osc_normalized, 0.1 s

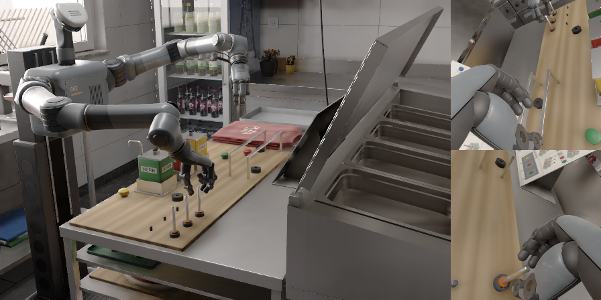R 730 -266 97, 0 1 -100, 52 86 1, 26, tips 17 25 123, 25 68 124, 6 68 124, -13 40 67. L 624 254 241, -1 0 -100, -57 82 0, 36, tips 17 -21 124, 26 -73 124, 6 -73 124, -13 -40 67. Base. Camera 1389 -1451 649, -41 86 -31, 90 43 -2

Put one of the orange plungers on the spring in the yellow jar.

[0.002, 0.002, -0.030, 0.000, 0.000, 0.000, 0.46, 0.000, 0.000, 0.000, 0.000, 0.000, 0.000, 0.000, 0.000, 0.000, 0.000, 0.000, 0.000, 0.000, 0.000, 0.000, 0.000, 0.000, 0.000, 0.25, 0.000, 0.000, 0.000, 0.000, 0.000, 0.000, 0.000, 0.000, 0.000, 0.000, 0.000, 0.000, 0.000, 0.000, 0.000]
